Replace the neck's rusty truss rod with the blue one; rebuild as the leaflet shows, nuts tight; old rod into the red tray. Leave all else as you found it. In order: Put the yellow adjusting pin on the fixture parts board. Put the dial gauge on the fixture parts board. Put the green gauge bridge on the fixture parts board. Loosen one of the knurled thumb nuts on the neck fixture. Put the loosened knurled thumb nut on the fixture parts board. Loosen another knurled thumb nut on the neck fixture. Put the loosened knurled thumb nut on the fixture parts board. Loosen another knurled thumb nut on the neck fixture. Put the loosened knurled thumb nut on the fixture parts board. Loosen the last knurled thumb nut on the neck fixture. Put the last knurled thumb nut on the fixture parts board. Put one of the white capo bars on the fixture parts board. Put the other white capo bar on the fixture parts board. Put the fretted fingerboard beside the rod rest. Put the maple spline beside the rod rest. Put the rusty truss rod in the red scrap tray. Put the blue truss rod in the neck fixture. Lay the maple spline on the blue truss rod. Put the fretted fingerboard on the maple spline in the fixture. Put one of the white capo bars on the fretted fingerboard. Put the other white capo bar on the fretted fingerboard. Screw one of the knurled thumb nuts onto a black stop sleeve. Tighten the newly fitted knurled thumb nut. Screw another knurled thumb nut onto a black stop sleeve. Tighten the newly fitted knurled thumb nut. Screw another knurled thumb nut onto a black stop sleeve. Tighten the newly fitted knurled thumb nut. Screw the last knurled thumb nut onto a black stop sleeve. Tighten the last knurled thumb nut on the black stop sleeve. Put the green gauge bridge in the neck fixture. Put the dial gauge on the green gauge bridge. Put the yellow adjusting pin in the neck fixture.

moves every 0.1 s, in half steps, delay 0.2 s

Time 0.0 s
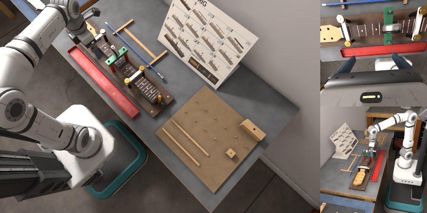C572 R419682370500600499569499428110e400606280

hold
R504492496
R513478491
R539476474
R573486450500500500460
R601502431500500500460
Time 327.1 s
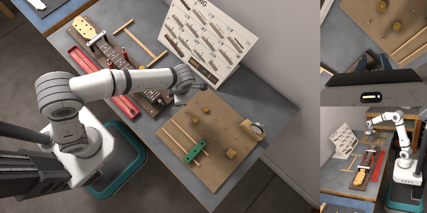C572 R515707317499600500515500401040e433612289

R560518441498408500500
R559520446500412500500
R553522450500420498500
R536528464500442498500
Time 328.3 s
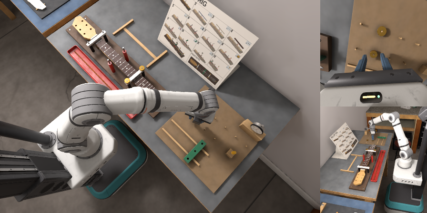C572 R534717299499600499592501461040e450620285

R500524500
R500522500
R500518500
R500510500
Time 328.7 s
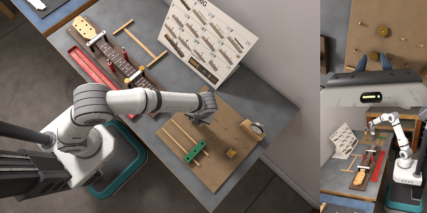C572 R534721299499600499592501461040e451621286

hold
hold
R500500500500500500460
hold
hold
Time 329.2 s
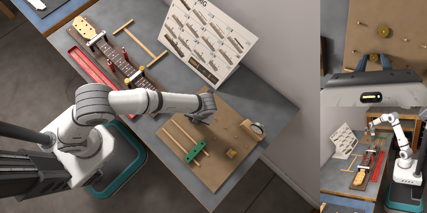C572 R534723299499600499592500461040e452621286

R500500500
hold
hold
hold
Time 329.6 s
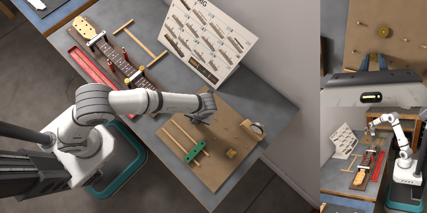C572 R534723299499600499592501461025e452621286

hold
R500484500
R498466500
R494440503500496498500
R483426512500488500500
R453428535500466500500
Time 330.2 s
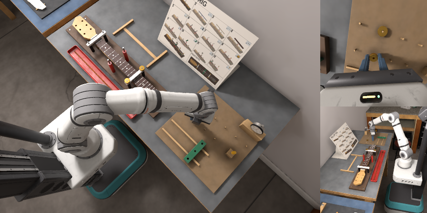C572 R534719299499600499592500461025e451621285

R422446559500444500500
R397464575500428500500
R390474582500420502500
R386480584500416502500
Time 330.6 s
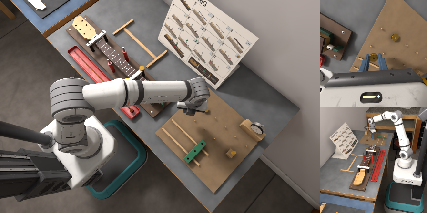C572 R522706307500600499599500489025e440615286

R385480587500416502500
R384480585502418502500
R386480584502418502500
R386480584500416502500
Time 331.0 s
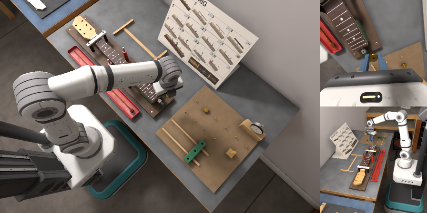C572 R499701324500600499589500546025e423609287

R385478587500416502500
R385480587500418502500
R386480586502418502500
R386480586502416502500
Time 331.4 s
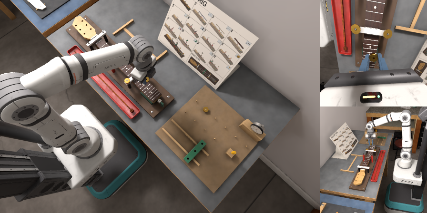C572 R476697342500600499548501587025e410607285

R386480586500416502500
R385480587500416502500
R385484589500416502500
R385492589502416502500
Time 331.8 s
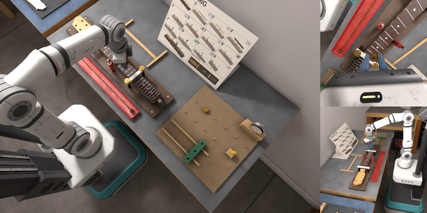C572 R452693359501600499491501600025e404606284

R385500587500418502500
R385508587500418502500
R385514589500418502500
R390520584502420502500
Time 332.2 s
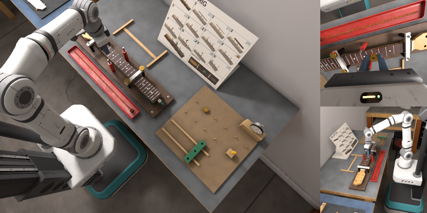C572 R429692376501600499437502578025e404607289

R403524575502430502500
R433528551500452502500
R465530530500474502500
R487520511
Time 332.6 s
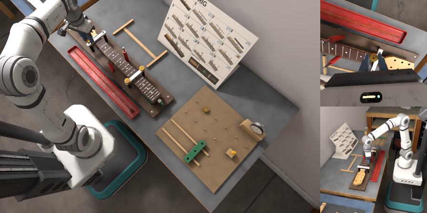C572 R408696392501600499407501536025e402609302

hold
R498500500500500500500
hold
R500502500
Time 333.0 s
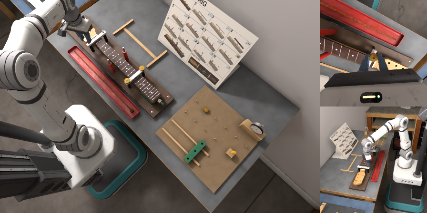C572 R405699394500600499404500529025e401610306

R502504500
R502508500
R502510502
R500512500
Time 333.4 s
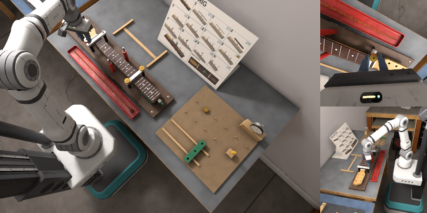C572 R405700394500600499404500529025e401610306

R500512500
R500512500
R500510500
R500510500
